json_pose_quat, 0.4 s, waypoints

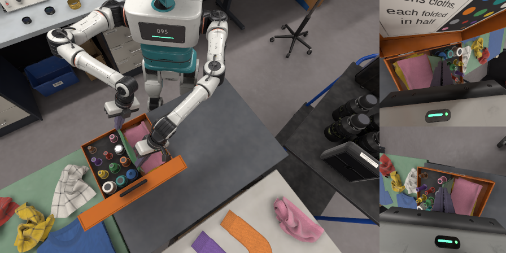R 540 -168 1006, 26 -34 -91, -55 72 -42, 2. L 700 -45 1005, 34 -46 -82, 49 -66 57, 2. Base. Camera 863 147 1849, -39 1 -92, -8 100 5
{"right": {"position": [0.540, -0.168, 1.006], "rotation": [0.070, -0.310, 0.926, -0.205], "gripper": 0.002}, "left": {"position": [0.700, -0.045, 1.005], "rotation": [0.282, 0.906, 0.301, 0.094], "gripper": 0.002}, "base": [0.000, 0.000, 0.000]}

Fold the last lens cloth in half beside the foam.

{"right": {"position": [0.534, -0.158, 0.981], "rotation": [0.070, -0.311, 0.926, -0.205]}, "left": {"position": [0.695, -0.035, 0.980], "rotation": [0.286, 0.905, 0.301, 0.096], "gripper": 0.000}}
